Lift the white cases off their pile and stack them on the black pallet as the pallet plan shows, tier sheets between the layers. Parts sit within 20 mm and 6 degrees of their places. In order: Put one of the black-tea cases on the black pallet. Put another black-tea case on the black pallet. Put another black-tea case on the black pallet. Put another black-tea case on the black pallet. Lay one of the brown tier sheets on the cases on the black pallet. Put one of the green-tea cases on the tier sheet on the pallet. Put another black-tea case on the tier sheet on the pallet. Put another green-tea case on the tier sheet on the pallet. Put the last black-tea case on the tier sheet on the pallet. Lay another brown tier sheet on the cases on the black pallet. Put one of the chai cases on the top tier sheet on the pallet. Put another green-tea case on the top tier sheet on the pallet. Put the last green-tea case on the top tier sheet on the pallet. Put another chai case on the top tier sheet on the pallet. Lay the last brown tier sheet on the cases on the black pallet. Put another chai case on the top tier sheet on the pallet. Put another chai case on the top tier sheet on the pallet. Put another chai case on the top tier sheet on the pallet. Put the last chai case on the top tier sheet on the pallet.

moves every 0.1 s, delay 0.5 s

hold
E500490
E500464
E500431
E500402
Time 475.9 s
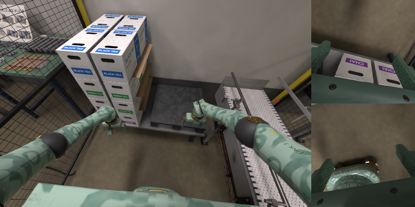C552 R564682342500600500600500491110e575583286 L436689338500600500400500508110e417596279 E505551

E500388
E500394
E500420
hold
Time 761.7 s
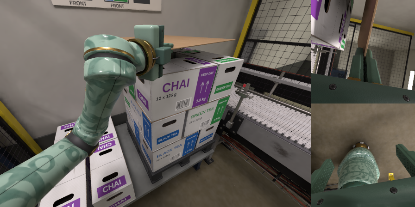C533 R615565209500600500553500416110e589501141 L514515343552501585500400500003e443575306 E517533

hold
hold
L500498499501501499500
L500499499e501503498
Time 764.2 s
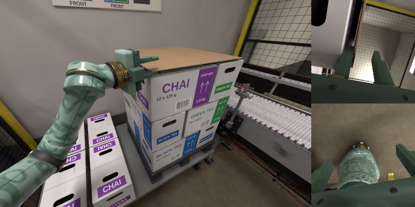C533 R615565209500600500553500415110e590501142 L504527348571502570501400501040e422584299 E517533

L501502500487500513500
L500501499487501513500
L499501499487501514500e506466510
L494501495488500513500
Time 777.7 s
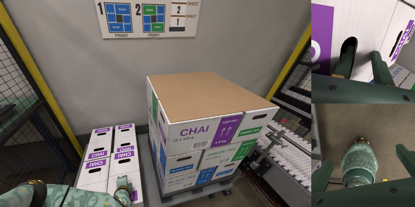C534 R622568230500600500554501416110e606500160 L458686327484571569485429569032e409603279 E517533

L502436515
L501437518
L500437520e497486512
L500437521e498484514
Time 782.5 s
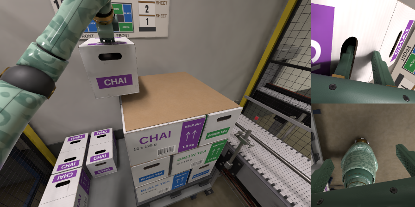C534 R622568230500600500554500416110e606500159 L454517385477567570479426564032e426530314 E517533

B527464483
B526465483
B525466484
L500492496504500502500 B524468485
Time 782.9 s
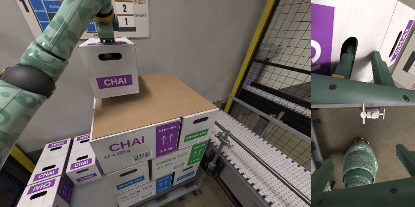C534 R622568230500600500554501416110e606500159 L454517385477567570479426564032e426531314 E517533

B523470486
B521473488
B518476489
B516478490
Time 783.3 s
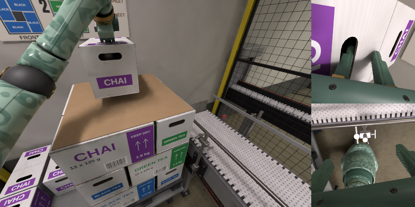C534 R621568230500600500554501416110e606500159 L454517385477567571479426564032e426531314 E517533

L499493495 B514481491
B511485493
B509489494
B506492496
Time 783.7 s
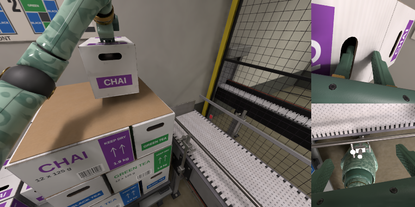C534 R621568230499600500554501416110e607500160 L454517385477567571479425563032e427531315 E517533

B503496498
hold
hold
hold
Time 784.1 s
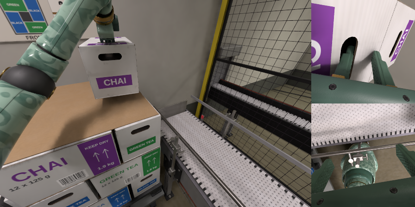C534 R621568230499600500554501416110e605500159 L454517385477567571480426564032e425531314 E517533

hold
hold
hold
hold
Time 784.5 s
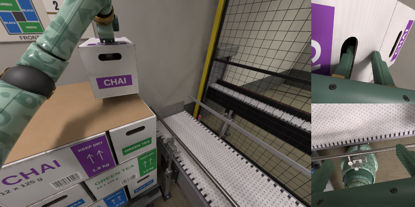C534 R621568230499600500554501416110e606500160 L454517385477567571480425563032e425531314 E517533

L499489500504499501500
L497484504504497501500
L494482510504494502500
L491485515503492501500
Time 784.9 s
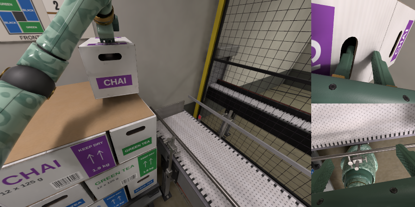C534 R621568230500600500554501416110e606500160 L454517385477567571479426563032e425531314 E517533

L489496516503491501500
L490506514502492502500
L492510508502494502500
L496507503502497501500
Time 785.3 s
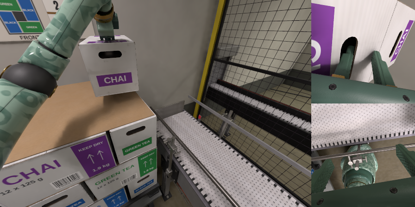C534 R621568230500600500554501416110e606500160 L453515388475566570477425562032e427530314 E517533

L500501499
L501495497
hold
L500492496504499502500
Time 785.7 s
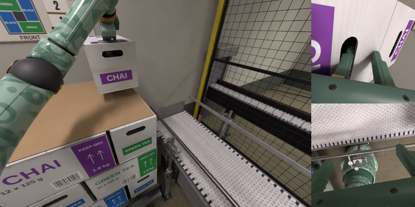C534 R621568230500600500554500416110e606500159 L448518396466566567470425559032e432527314 E517533

hold
L501492497
L501493497
L500497497503500502500
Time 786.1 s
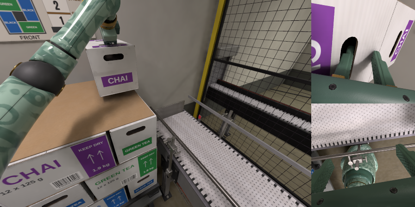C534 R621568230500600500554501416110e606500159 L447521397466567566469426559032e432529315 E517533

L500502497
L500506498
L500507498
L499505497503500502500
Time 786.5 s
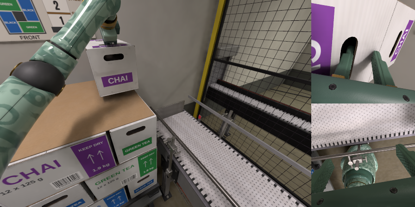C534 R621568230500600500554500416110e606500159 L447521397465567566468426559032e432529315 E517533

L500503496
L501501496
L501499497
L500497497
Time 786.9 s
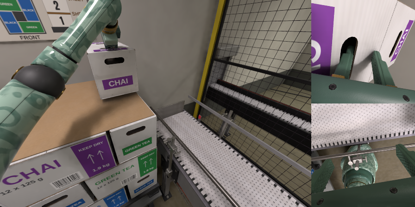C534 R621568230500600500554501416110e606500160 L447525397465567566468426559032e431531315 E517533

hold
hold
L500502501498500499510
L500502502495501498506
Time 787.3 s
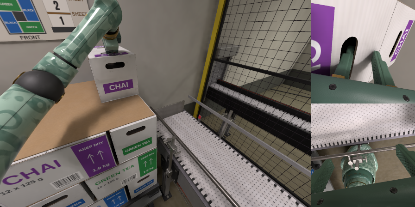C534 R621568230500600500554501416110e606500160 L447529397465567565469426559032e429534315 E517533

L501503500493501497500
L502502497491500495500
L504495492487500494500
L507487486486500493500
L510476482490500495500
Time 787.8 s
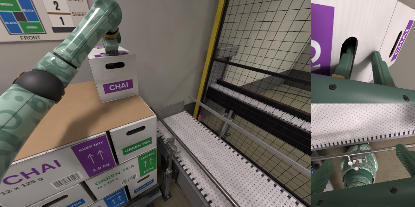C533 R621568230500600500554501416110e606500160 L447529397465568564468427560033e430534316 E517533

L510468480
L505464482499503501500
L498466486499506502500
L488479492499509503500
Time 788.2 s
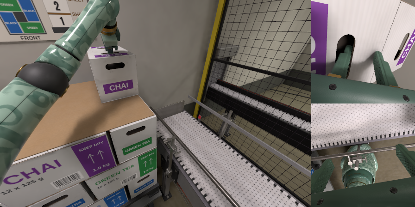C533 R621568230500600500554501416110e606500160 L447529396471579554464439570038e435528315 E517533

L482495498499511504500
L482509501499509504500
L487514500500506503500e476516505
L494510499
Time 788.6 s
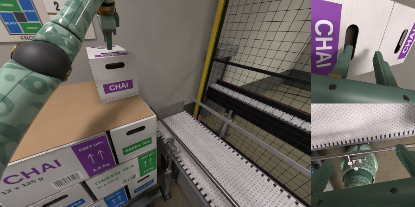C533 R621568230500600500554501416110e606500160 L451517389475585547463447576037e442517313 E517533

hold
hold
L500499500499500500500
hold
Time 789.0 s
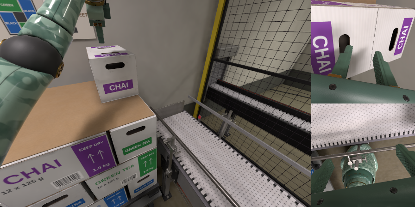C533 R621568230499600501554501416110e606500160 L445513387477584549476447581037e438517313 E517533

L500499499
hold
hold
hold
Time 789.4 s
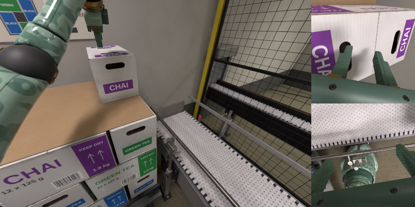C533 R621568230499600501554501416110e606500160 L444516387477584550479446581037e433520313 E517533

B498503504
B494510512
B490517521
B486523529
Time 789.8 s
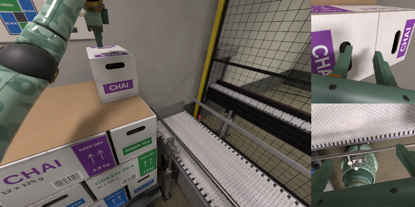C533 R621568230499600501554501416110e606500160 L444516387477584549479447582037e433520313 E517533

B481529537
B478535543
B475539548
B472542553
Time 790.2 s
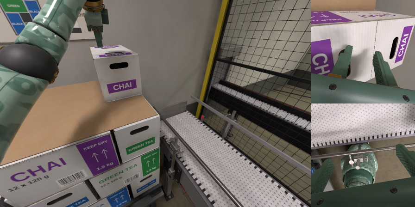C533 R621568230499600501554501416110e606500160 L444516387477584549479447582037e435520314 E517533

B471544556
B470545557
B470545557
B471545556
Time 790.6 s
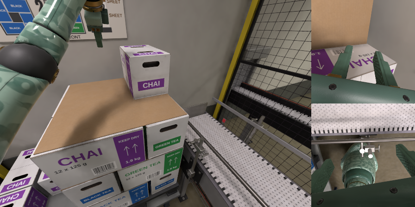C533 R621568230499600501554501416110e607500159 L444516387477584549479447582037e438520315 E517533

B473542553
B475539549
B478535543
B481530537
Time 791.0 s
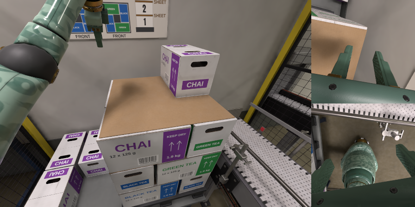C533 R621568230499600500554501416110e606500160 L444516387477584549479447582037e433520313 E517533

B485523530
B489517521
B494510512
hold
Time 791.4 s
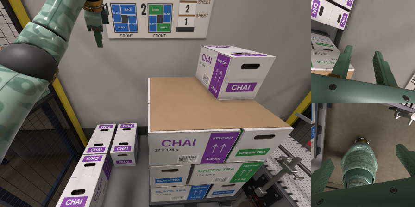C533 R622568230500600500554501416110e608500159 L444516387478584549479447582037e438520314 E517533

hold
hold
hold
hold
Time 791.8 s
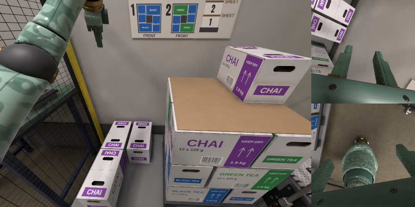C533 R622568230500600500554501416110e606500160 L444516387478584549479447582037e434520313 E517533

hold
hold
L497509498500501500500
L493520497500502501500e476515501
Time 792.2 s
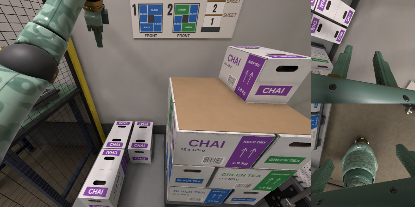C533 R621568230499600501554501416110e606500160 L444516387477584549479447582037e433520313 E517533

L489534495500504502500e459521497
L488545492499505501500e451523492
L489552487499504501500
L490553483499504501503
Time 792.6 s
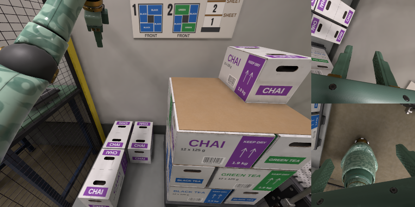C533 R621568230499600501554501416110e606500160 L444516387478584549479447582037e433520313 E517533

L491553481
L492552480499503500500
L492551480499503500500
L492551479499502500500
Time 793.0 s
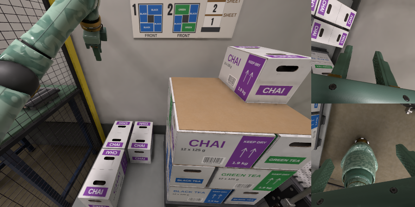C533 R621568230499600501554501416110e606500160 L440529385478583550484446583037e418528312 E517533

L492552479499502501500
L493551478499502501500
L493551478499502500500
L494551478499502500500
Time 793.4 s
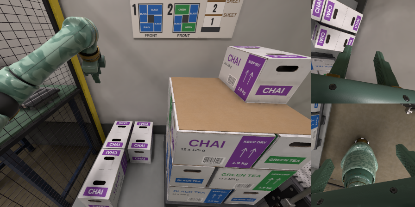C533 R621568230499600501554501416110e606500160 L436554377479583552490446583040e402541306 E517533

L494550478499502501500
L493550478499502501500
L493550478499502500500
L494550478500502500503
